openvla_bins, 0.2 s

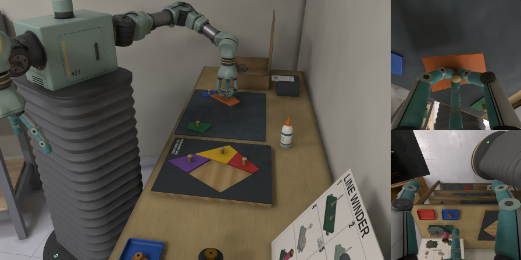R -426 36 824, 1 88 48, 64 -38 67, 142, tips 0 -82 147, 71 41 147, -71 41 147. L 147 -164 1630, 1 88 48, 79 29 -54, 7, tips 0 12 144, 10 -6 143, -9 -6 143. Base. Camera 722, -1 -88 -48

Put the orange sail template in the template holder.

128 128 128 128 128 128 255 128 128 128 128 128 128 128 128 128 120 145 93 128 96 110 56 128 128 128 128 128 128 128 128 128 128 128 128
